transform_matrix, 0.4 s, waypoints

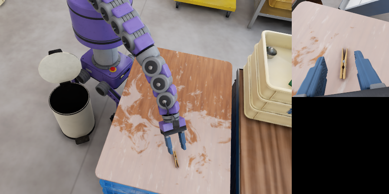R 740 -434 695, 57 -42 -70, -59 -80 0, 48. Base. Camera 806 -866 1607, -28 51 -81, 83 55 6
matrix: 0.564 -0.594 0.573 0.740 -0.419 -0.804 -0.422 -0.434 0.712 -0.002 -0.702 0.695; gripper: 0.048
base: 0.000 0.000 0.000

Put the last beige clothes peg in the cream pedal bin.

matrix: 0.563 -0.598 0.571 0.750 -0.422 -0.802 -0.423 -0.440 0.711 -0.003 -0.704 0.656
